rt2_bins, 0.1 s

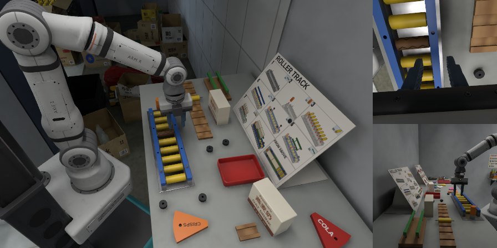R 337 -208 92, 0 0 -100, 73 -69 0, 38. Base. Camera -152 -588 683, 60 41 -69, 56 -83 -1

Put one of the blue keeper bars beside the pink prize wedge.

0 128 129 123 128 128 128 167 128 128 128
